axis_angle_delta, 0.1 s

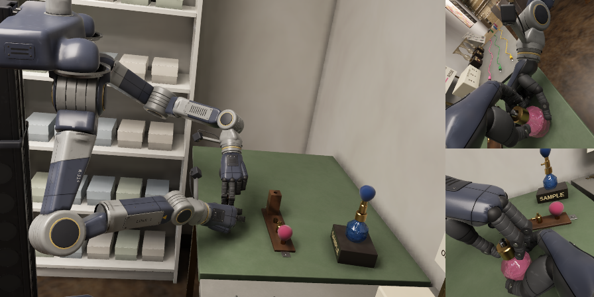R 484 -139 31, 32 76 -57, 92 -38 0, 52, tips 16 14 124, 24 81 125, 7 81 125, -10 43 55, -22 42 50. L 487 -134 75, 5 -9 -99, 21 97 -8, 27, tips 15 -26 124, 24 -68 126, 6 -68 125, -10 -42 56, -22 -41 51. Base. Camera 92 -1174 697, 31 87 -38, 95 -28 11

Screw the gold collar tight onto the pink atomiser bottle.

right position: 0.0 0.1 -0.2; rotation: -0.56 0.78 0.26 0.3; gripper: 3.7; thumb: 0.0 3.2 -0.8; index: -0.2 -1.7 -0.2; middle: -0.1 -1.6 -0.3; ring: 0.0 0.0 0.0; little: 0.1 -0.1 0.0
left position: -0.2 0.0 0.0; rotation: 0.00 0.00 1.00 21.3; gripper: 3.1; thumb: 0.0 0.1 0.0; index: 0.0 -0.2 0.0; middle: 0.0 -0.2 0.0; ring: 0.0 -0.1 0.0; little: 0.1 0.0 0.0
base: 0.0 0.0 0.0
